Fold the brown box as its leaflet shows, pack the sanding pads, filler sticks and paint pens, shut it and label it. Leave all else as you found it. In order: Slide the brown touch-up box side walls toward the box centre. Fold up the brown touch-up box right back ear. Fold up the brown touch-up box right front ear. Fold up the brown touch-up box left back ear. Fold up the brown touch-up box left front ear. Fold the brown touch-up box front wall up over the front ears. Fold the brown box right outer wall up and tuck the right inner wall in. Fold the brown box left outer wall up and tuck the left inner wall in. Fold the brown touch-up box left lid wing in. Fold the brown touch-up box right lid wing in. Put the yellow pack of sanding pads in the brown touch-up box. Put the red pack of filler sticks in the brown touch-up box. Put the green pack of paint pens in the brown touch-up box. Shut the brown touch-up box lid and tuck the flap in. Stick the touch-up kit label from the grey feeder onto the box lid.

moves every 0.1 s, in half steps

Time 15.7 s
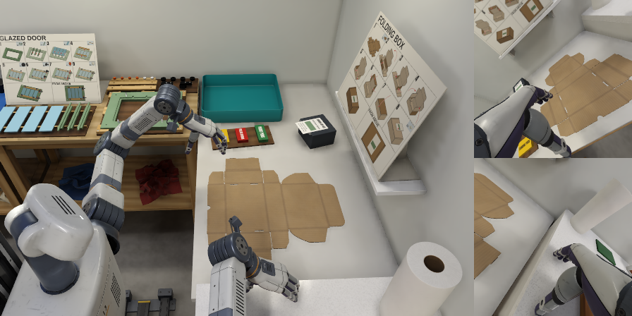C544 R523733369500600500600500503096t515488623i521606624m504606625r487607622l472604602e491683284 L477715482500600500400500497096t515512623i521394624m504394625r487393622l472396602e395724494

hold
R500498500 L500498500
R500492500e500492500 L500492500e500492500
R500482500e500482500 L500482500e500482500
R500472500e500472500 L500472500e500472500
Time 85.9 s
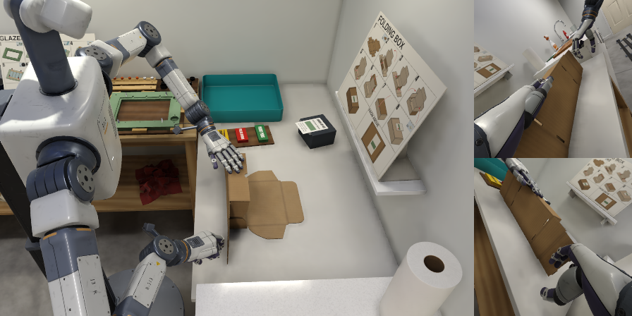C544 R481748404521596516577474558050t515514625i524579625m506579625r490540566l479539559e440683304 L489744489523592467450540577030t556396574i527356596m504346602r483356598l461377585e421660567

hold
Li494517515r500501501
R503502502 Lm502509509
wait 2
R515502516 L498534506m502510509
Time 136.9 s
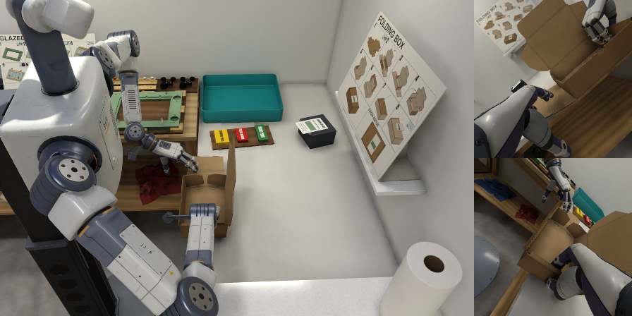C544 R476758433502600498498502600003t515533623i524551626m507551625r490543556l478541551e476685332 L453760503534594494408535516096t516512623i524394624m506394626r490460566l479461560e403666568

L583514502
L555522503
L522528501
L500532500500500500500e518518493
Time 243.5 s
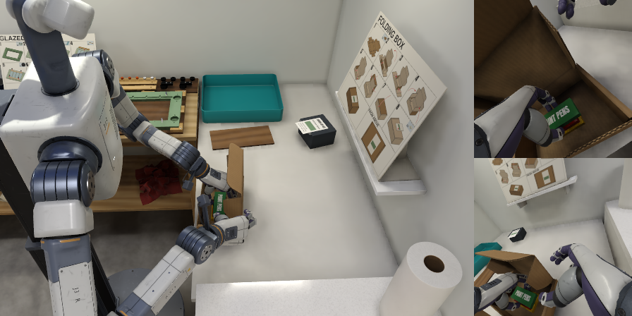C544 R499722420492557581600507505068t515506625i524588625m507588626r490540566l478539559e425703315 L489753459500600500400500505042t515482624i524425626m506426625r490457556l478458551e409720522

Lt500504500m500494500r500501504l501503503
Lm500497500l500501504
Lr500501506l500501503
Ll500499504
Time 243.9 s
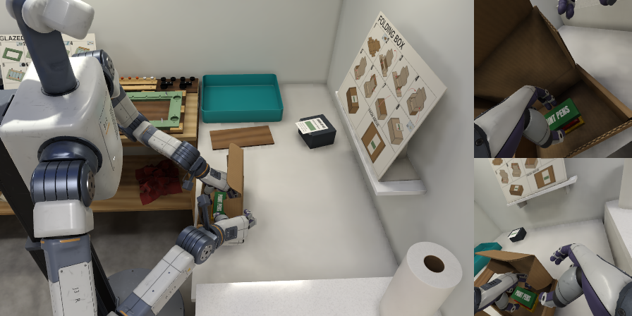C544 R499722420492557581600507505068t515506625i524588625m507588626r490540566l478539559e425703315 L489753459500600500400500505049t515486624i524421626m506421625r490459562l478460555e409720522

Lr500501505l501501504
L498488499r500500502l501501504
L500464500r500500502
L492440507502498504500
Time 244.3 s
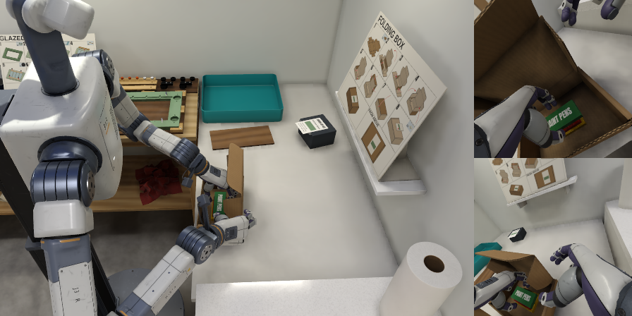C544 R499722420492557581600507505068t515506625i524588625m507588626r490540566l478539559e425703315 L488749459500600500400500505049t515486624i524421626m506421625r490459566l479461559e410720521

L476426519500498513500
L453436537500500520500e510484527
L428462561501500526500e481474553
L430484588502500521500
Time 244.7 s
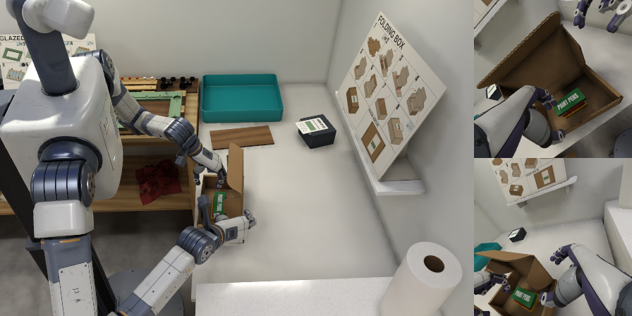C544 R499723420492557582600507505068t515506625i524588625m507588626r490540566l478539559e425703315 L477738468486599500401486504049t515486624i524421626m506421625r490459566l479461560e411717527

L462500611
R502478497499500502500 L492506628500500500500
R507438490494502501500 L504508632
R525418496482502504500 L518508617494502495500
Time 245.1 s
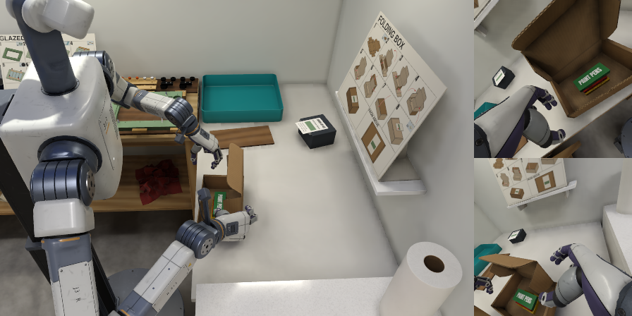C544 R500715418492560580600508504068t515506625i524588625m507588626r490540566l478539559e428702314 L475738494485599500401485504049t515486624i524421626m506421625r490459566l479461560e397703547

R548430513464502508500 L540510597484506495500
R567448530452504512500 L568510573470510493500
R574456537449504512500e665496607 L596510548457514491500
R562462551449502512500 L613512529447516491500
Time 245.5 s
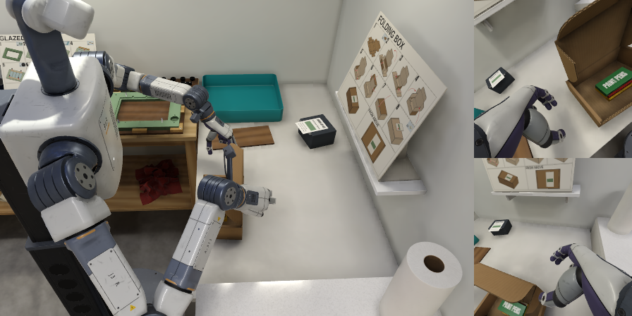C544 R513704424488581557599516497068t515506625i524588625m507588626r490540566l478539559e456702328 L490740507489597477402492516049t515486624i524421626m506421625r490459566l479461560e395691556

R534480582454498511500 L618518505442516494500
R509498609461494509500 L613524482442516502500
R500506622464492508500 L602532453441516509500
R498506618467492508500e569458635 L592536436443516513500
